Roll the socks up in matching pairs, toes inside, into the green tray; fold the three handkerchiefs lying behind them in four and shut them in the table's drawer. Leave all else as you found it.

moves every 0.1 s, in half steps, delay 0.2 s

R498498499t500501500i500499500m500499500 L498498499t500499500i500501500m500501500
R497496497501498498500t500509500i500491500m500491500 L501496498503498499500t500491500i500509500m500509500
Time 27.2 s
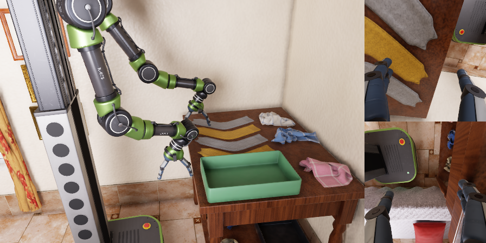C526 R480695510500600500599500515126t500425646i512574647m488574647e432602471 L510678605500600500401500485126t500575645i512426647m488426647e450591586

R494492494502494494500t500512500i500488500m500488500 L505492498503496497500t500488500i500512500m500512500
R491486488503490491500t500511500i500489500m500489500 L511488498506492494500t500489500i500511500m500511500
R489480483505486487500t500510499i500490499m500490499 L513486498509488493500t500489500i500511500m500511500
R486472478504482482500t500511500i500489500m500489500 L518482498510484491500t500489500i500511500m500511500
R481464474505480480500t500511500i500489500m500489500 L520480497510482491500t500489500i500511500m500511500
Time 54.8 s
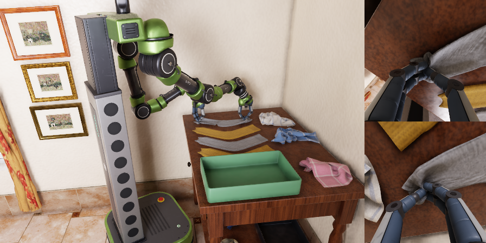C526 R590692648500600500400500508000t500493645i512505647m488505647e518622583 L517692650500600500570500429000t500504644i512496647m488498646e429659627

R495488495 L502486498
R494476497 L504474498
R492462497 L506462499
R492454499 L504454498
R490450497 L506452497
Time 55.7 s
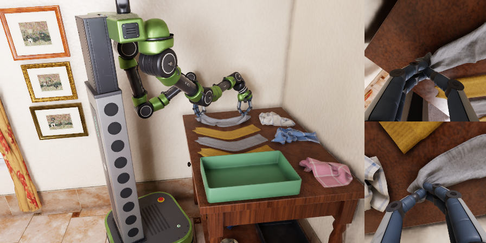C526 R588683647500600500400500508000t500493645i512505647m488505647e516625582 L518683650500600500570500429000t500504644i512496647m488498646e432659629

R492458497 L506458499
R492464499 L504466498
L504476498
hold
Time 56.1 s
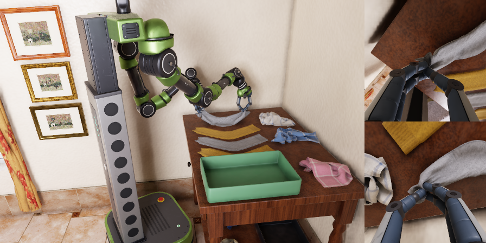C526 R587676647500600500400500508000t500493645i512505647m488505647e515626581 L519676650500600500570500429000t500504644i512496647m488498646e436658630

R498494498
L498498498
hold
hold
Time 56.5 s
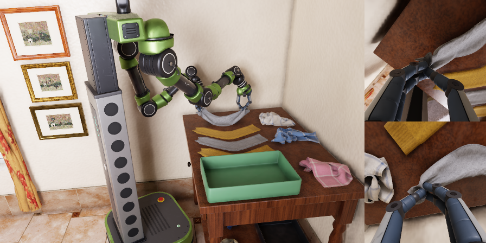C526 R587674647500600500400500508000t500494645i512505647m488505647e515626581 L520674650500600500570500428000t500504644i512496647m488498646e437658631

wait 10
R498490498e504488502 L498490498e504492500
R498476498e504472502 L498476498e504478500
R498456498e504454502 L500456498e504460502
R498438498e504442502 L500440498e506446503
R498428498e504436502 L498430498e508440503
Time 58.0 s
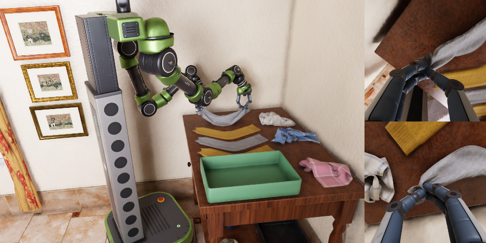C526 R587672647500600500400500508000t500494645i512505647m488505647e515625581 L520672650500600500570500429000t500504644i512496647m488498646e437657631

R498430498e504434502 L498430498e508440503
R498434498e504436502 L498434498e506440503
R500438498e504436502 L500438498e504440502
R500440498e504436502 L498440498e504440502
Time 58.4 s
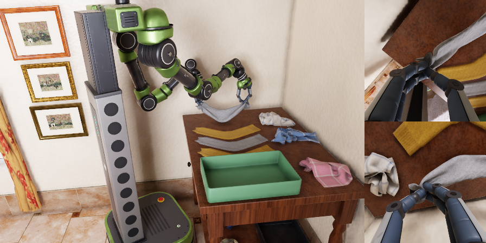C526 R587662647500600500400500508000t500494645i512505647m488505647e515617582 L520662650500600500570500429000t500504644i512496647m488498646e438648631

R498446498e504436502 L498446498e500442500
R498462498e502446500 L498460498e496450500
hold
hold
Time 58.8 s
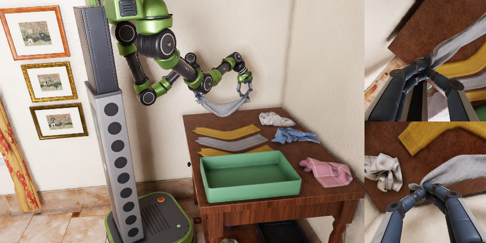C526 R587653647500600500400500508000t500494645i512505647m488505647e515607582 L520653650500600500570500429000t500504644i512496647m488498646e438639631

hold
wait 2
L498498498
hold
hold
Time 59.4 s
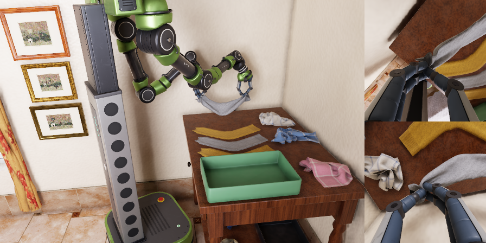C526 R587652647500600500400500508000t500494645i512505647m488505647e515604581 L520651650500600500570500429000t500504644i512496647m488498646e437635631

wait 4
R500496486 L499498488
R501496474 L501498476
R503498456 L503498458498500500500
R505500444 L505498446
R506500432 L506500432
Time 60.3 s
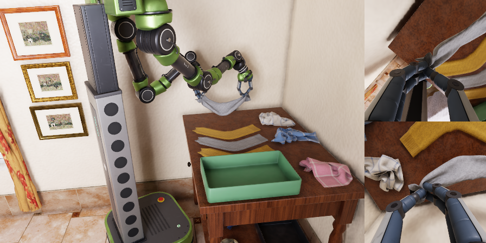C526 R587651646500600500400500508000t500494645i512505647m488505647e515604581 L520651648500600500570500429000t500504644i512496647m488498646e437635631

R507500422 L507500422498500500500
R508500414 L508500416496500500500
R509502410 L507502412
R507502410 L507502410496500500500
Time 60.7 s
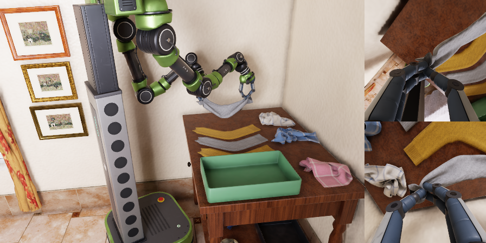C526 R589651635500600500400500508000t500494645i512505647m488505647e514610575 L521651638500600499570499429000t500504644i512496647m488498646e436636629

R505502410 L505504410496500500500
R505502410 L505504410
R505502410 L503504412496500500500
R505504412 L502504414496500500500
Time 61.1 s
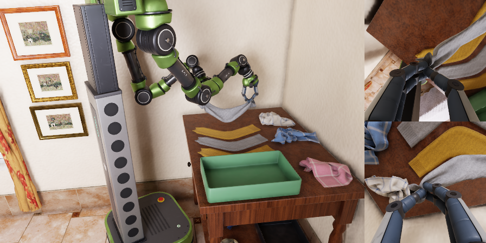C526 R590652622500600500400500508000t500494645i512505647m488505647e512617566 L522652624500600497570498429000t500504644i512496647m488498646e435636626

R505504412 L502504414
R502504414 L502506416496500498500
R502504416 L502506416496500498500
R502506416 L500508417
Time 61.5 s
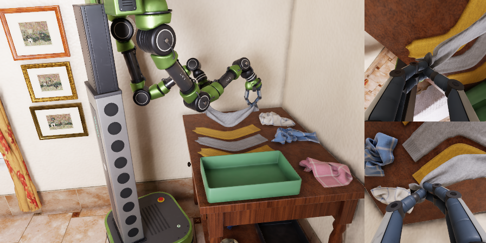C526 R591653608500600500400500508000t500494645i512505647m488505647e510622558 L523653611500600496570497429000t500504644i512496647m488498646e434636624

R502508416 L500508417496500500500
R502512418 L500514417496500500500
R500516419 L500518417494500499500
R498524419 L498526419
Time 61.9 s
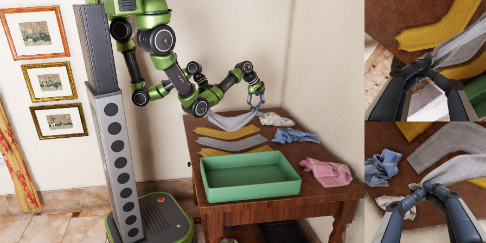C526 R591654595500600500400500508000t500494645i512505647m488505647e507626551 L524654598501600494570495429000t500504644i512496647m488498646e433636622

R496532421 L496532421
R494538421 L495538423496500500500m500522487
R495542427 L495542427
R494540433 L494542435496500500500
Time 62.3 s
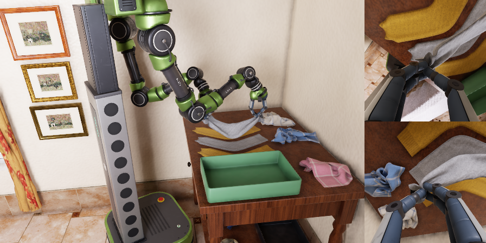C526 R592658583500600500400500508000t500494645i512505647m488505647e503629544 L524658585501600492570494429000t500504644i512496647m488498646e433636621

R495538441 L493538443
R494532451 L494532453496500498500
R495526461 L494524463
L495516475
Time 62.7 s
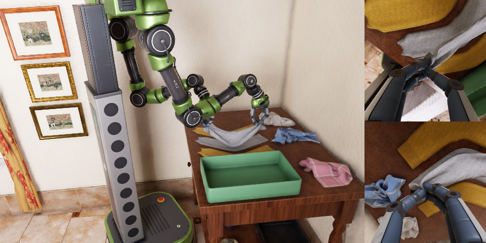C526 R591664572500600500400500508000t500494645i512505647m488505647e499632539 L523665575500600491570493429000t500504644i512496647m488499646e432636619

R495508487 L497508488
hold
hold
hold
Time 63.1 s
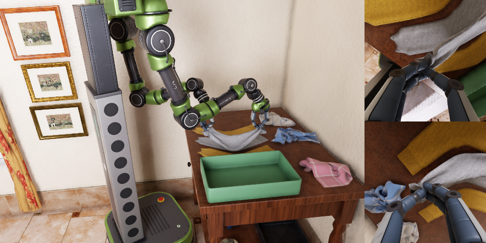C526 R591667568500600500400500508000t500494645i512504647m488505647e496633537 L523667571501599490570492429000t500504644i512496647m488499646e432636619

hold
hold
R498498502
L496498502
hold
R498498502
L498498502
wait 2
R498504504 L500506504502500500500
R497512508 L499514508
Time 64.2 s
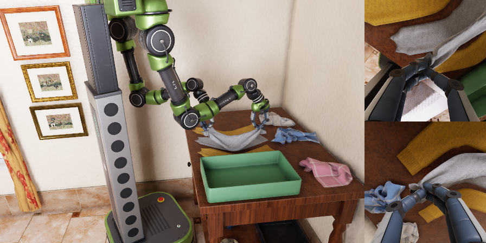C526 R591667569500600500400500508000t500494645i512504647m488505647e496633536 L523667571501599490570492429000t500504644i512496647m488499646e432636619

R498524514 L499526512506500501500
R500532520 L498532518508500501500
R501534526 L497536526510500501500
R500534532 L498534532510500501500
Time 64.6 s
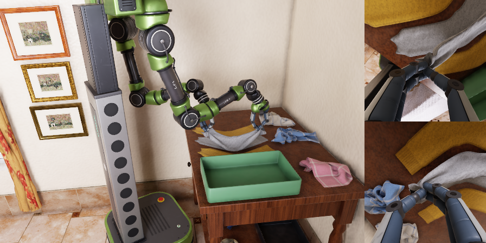C526 R590670570500600500400500508000t500494645i512504647m488505647e496633537 L523670572501600491570493429000t500504644i512496647m488499646e431636619

R499532538 L498532536508500501500
R501532540 L497532538508500501500
R501532538 L498532536508500501500
R502534536 L496534534508500501500
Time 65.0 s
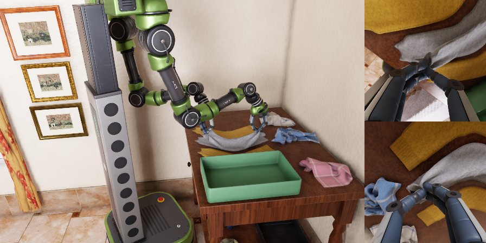C526 R591675575500600500400500508000t500494645i512504647m488505647e497633538 L523675577500600496570497429000t500504644i512496647m488499646e430637620

R502536532 L494538532
R503538529 L495540528
R503540527 L493542525
R503542523 L495542522
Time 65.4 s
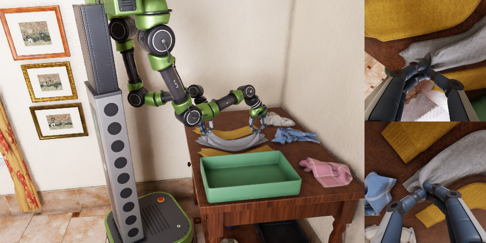C526 R592681580500600500400500508000t500494645i512504647m488505647e498632540 L523681583500600500570500429000t500504644i512496647m488499646e429637621

R502536518 L496538518
R503530512 L497530512
R501518508 L495520507
R500510504 L496510503
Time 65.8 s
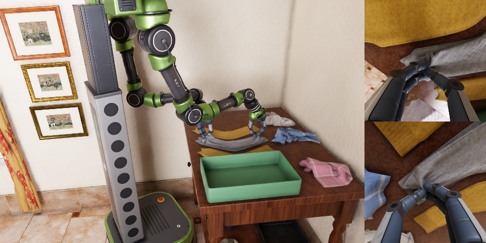C526 R592687584500600500400500508000t500494645i512504647m488505647e500631542 L522687586500600500570500429000t500504644i512496647m488499646e427637622

hold
hold
hold
hold
R502500500 L496502500
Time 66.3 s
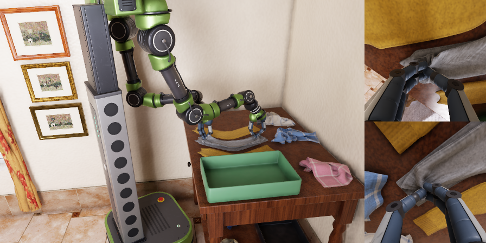C526 R593689585500600500400500508000t500494645i512504647m488505647e500631543 L522689587500600500570500429000t500504644i512496647m488499646e426637622

R504504500t500529481m500474485 L494504501t500473482i500524486m500521487
Rt500518488i500487491m500485491 L492504501t500485490i500513492m500510493
Rt500494498i500509498m500508498 Lt500508499i500490499m500488500
Rt500478501i500520500m500523500 Lt500526502i500480500m500475501
Rt500472502i500527501m500526500 L498500500t500529503i500479501
